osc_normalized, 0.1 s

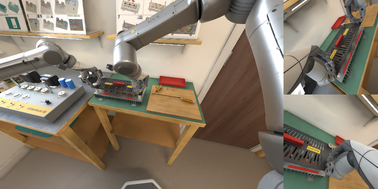R 547 -24 98, 0 0 -100, 83 -56 0, 18, tips 16 35 134, 26 68 136, 7 69 135, -11 45 62. L 631 239 99, -1 0 -100, -61 79 1, 18, tips 16 -35 134, 26 -69 135, 7 -70 135, -11 -45 62. Base. Head -5 41. Camera 139 -4 421, 75 -6 -65, -8 -100 0

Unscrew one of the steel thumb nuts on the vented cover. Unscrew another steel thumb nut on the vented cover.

[0.000, 0.000, 0.000, 0.004, 0.000, 0.337, 0.94, 0.000, 0.000, 0.000, 0.000, 0.000, 0.000, 0.000, 0.000, 0.000, 0.000, 0.000, 0.000, 0.000, -0.002, 0.000, -0.003, -0.001, 0.288, 0.94, 0.000, 0.000, 0.000, 0.000, 0.000, 0.000, 0.000, 0.000, 0.000, 0.000, 0.000, 0.000, 0.000, 0.000, 0.000, 0.000, 0.000]
